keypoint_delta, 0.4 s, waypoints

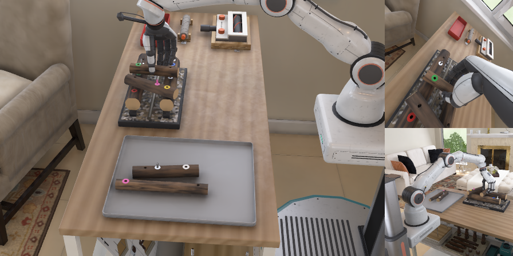R -129 935 1625, -2 97 -24, 12 24 96, 30, tips 21 42 176, 30 94 178, 6 94 178, -18 91 173, -39 92 155. Base. Camera 1072, 1 60 80, 100 -2 0

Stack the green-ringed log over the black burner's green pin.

R500507501503503514499496485t499534488i499479493m500489496r500495498l500500500
